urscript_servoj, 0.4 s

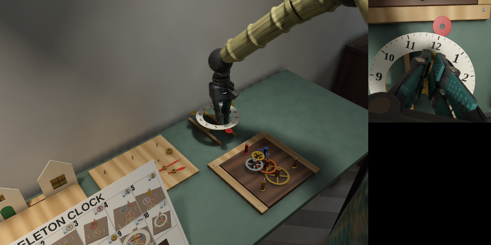R joints 110 23 26 77 -40 -53 35, 833 -275 107, -17 5 -98, 27 96 0, 8. Torso joints 827. Base. Camera 79 381 918, 65 -41 -64, -56 -83 -3
servoj([1.9144, 0.4083, 0.4470, 1.3522, -0.6953, -0.9263, 0.6127])
rq_move(237)
set_torso([0.827])
set_base([0.000, 0.000, 0.0000])

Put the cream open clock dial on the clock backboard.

servoj([1.9305, 0.4262, 0.4685, 1.4094, -0.7971, -0.9465, 0.3970])
rq_move(238)
set_base([0.000, 0.000, 0.0003])
